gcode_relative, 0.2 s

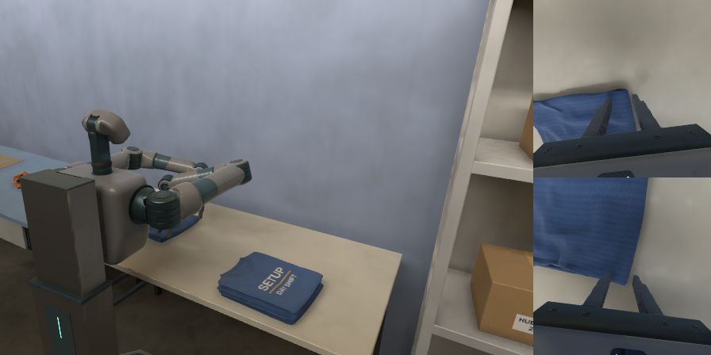R 425 56 847, 2 14 -99, -7 -99 -14, 50. L 666 40 847, 1 14 -99, -7 -99 -14, 48. Base. Camera -797 -962 1664, 88 36 -32, 40 -92 5

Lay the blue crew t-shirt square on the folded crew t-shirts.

T1 G91 G1 X-0.4 Y-0.2 Z-9.2 A-0.1 B0.4 C0.0 S49.7
T2 G91 G1 X0.5 Y0.3 Z-9.3 A0.1 B0.1 C0.0 S46.1
